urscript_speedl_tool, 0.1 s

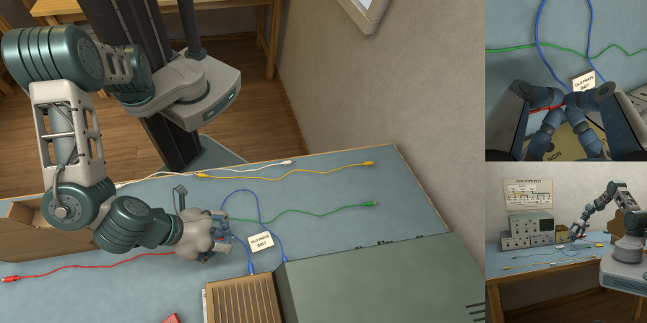R -51 584 136, 56 82 11, 70 -40 -59, 9, tips 0 -17 156, 11 0 153, 0 10 153, -18 0 156. Base. Camera 664, -1 85 53, 100 1 0

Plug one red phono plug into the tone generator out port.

speedl(in_tool([0.107, 0.119, 0.073, -0.05, 0.03, 0.00]), a=5)
rq_move(255)
set_thumb([0.000, 0.000, 0.000])
set_index([0.000, 0.000, 0.000])
set_middle([0.000, 0.000, 0.000])
set_ring([0.000, 0.000, 0.000])
set_base([0.000, 0.000, 0.00])
